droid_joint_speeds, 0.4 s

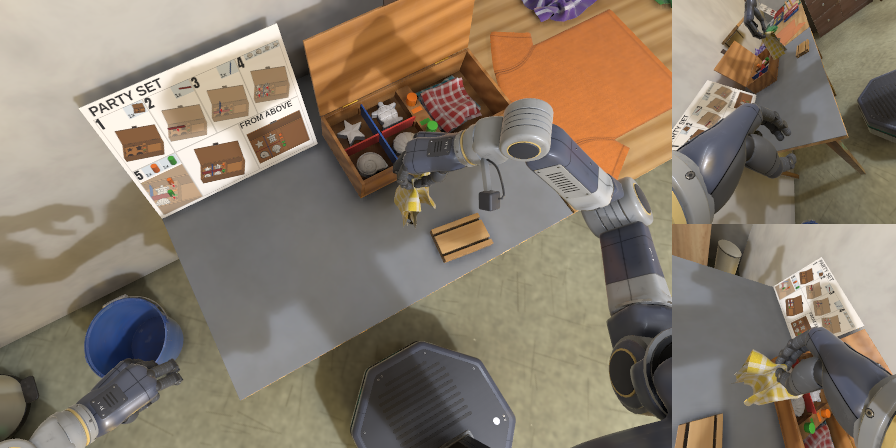R joints 35 75 -51 92 75 -88 -3, 526 -101 221, 3 4 -100, 64 76 5, 0, tips 16 41 122, 23 57 124, 6 56 123, -10 43 56, -22 42 51. L joints 79 79 -61 61 112 -108 -81, 416 465 174, 5 -13 -99, -30 94 -13, 29, tips 14 -25 124, 24 -69 125, 7 -69 125, -10 -40 66, -21 -39 59. Torso joints 484. Base. Camera 303 173 946, 29 -14 -95, -47 -88 -1

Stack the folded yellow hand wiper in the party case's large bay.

[0.04, 0.00, 0.02, -0.02, 0.00, -0.01, -0.03, 1.00, 0.000, 0.000, 0.000, 0.000, 0.000, 0.000, 0.000, 0.000, 0.000, 0.000, 0.000, 0.000, 0.000, 0.000, 0.000, 0.00, 0.00, 0.00, 0.00, 0.00, 0.00, 0.00, 0.70, 0.000, 0.000, 0.000, 0.000, 0.000, 0.000, 0.000, 0.000, 0.000, 0.000, 0.000, 0.000, 0.000, 0.000, 0.000, 0.000, 0.000, 0.000, 0.000]
